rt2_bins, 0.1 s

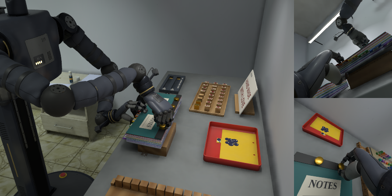R 620 10 890, 0 1 -100, 97 -25 0, 9, tips 15 29 124, 16 63 125, 7 44 64, -10 42 57, -22 41 52. L 501 117 848, 98 3 -19, -19 -1 -98, 35, tips 14 -23 124, 22 -73 125, 5 -72 124, -11 -43 56, -22 -42 51. Base. Camera 854 -806 1433, -30 84 -45, 94 33 -2

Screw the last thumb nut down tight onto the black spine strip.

0 128 128 128 128 128 118 255 127 122 130 127 134 130 128 128 128 128 128 128 128 128 128 128 128 128 128 128 128 203 128 128 128 128 128 128 128 128 128 128 128 128 128 128 128 128 128 128
